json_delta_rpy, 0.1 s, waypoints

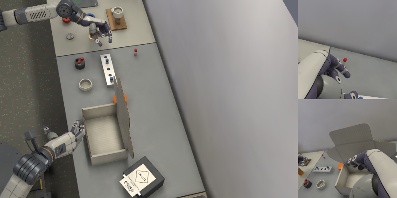R 459 -212 284, 3 85 -53, 100 -4 0, 96, tips 15 -10 124, 21 99 126, 4 104 126, -12 105 122, -28 103 103. L 694 265 110, 22 -80 -56, -96 -27 0, 17, tips 15 -24 124, 15 -69 125, 6 -44 74, -10 -40 66, -21 -39 59. Camera 488 -866 1503, 20 49 -85, 97 -25 8

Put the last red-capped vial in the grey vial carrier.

{"right": {"position": {"x": 0.2, "y": -0.1, "z": 0.0}, "thumb": {"thumb_x": 0.1, "thumb_y": -0.2, "thumb_z": 0.3}, "index": {"index_x": 0.2, "index_y": 5.3, "index_z": -1.2}, "middle": {"middle_x": 0.0, "middle_y": 0.8, "middle_z": -0.2}, "ring": {"ring_x": -0.1, "ring_y": 0.0, "ring_z": 0.0}, "little": {"little_x": 0.0, "little_y": 0.2, "little_z": 0.3}}, "left": {"position": {"x": 70.7, "y": 11.0, "z": -18.5}, "rotation": {"roll": -0.1, "pitch": -0.2, "yaw": 18.5}, "grip": 0.17, "thumb": {"thumb_x": 0.1, "thumb_y": 0.2, "thumb_z": 0.0}, "index": {"index_x": -0.2, "index_y": 0.4, "index_z": 0.0}, "middle": {"middle_x": -0.4, "middle_y": -0.3, "middle_z": -0.6}, "ring": {"ring_x": 0.0, "ring_y": 0.0, "ring_z": -0.2}, "little": {"little_x": 0.2, "little_y": -0.1, "little_z": -0.8}}}
